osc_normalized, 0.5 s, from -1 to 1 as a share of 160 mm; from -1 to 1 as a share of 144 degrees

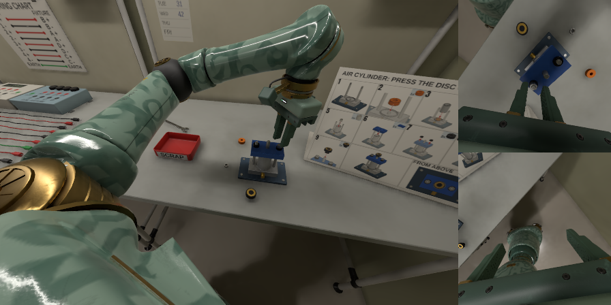R 464 -227 263, 0 0 -100, 0 -100 0, 110. L 510 163 143, -2 1 -100, 47 88 0, 24. Base. Head 42 44. Camera 181 55 396, 54 48 -69, 67 -75 0

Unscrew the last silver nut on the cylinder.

[0.000, 0.000, 0.000, 0.000, 0.000, 0.000, -1.00, 0.004, -0.007, -0.077, 0.001, -0.002, -0.007, 0.57, 0.000, 0.000, 0.000, 0.000, 0.000]
